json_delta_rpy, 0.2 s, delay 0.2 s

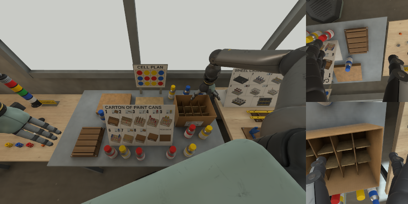R 491 -530 178, -4 -11 -99, -36 -93 11, 126, tips 0 -74 145, 23 99 132, 0 73 147, -23 98 132. L 440 339 375, -1 0 -100, 50 86 -1, 126, tips 0 76 145, 23 -74 147, 0 -74 147, -23 -74 147. Base. Camera 125 -26 801, 57 -21 -79, -34 -94 0

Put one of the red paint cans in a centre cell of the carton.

{"right": {"position": {"x": -11.4, "y": 20.5, "z": 15.6}, "rotation": {"roll": 0.1, "pitch": 0.0, "yaw": 1.8}, "grip": 0.89, "thumb": {"thumb_x": 0.0, "thumb_y": 7.6, "thumb_z": 0.4}, "middle": {"middle_x": 0.0, "middle_y": -6.8, "middle_z": 0.1}}}
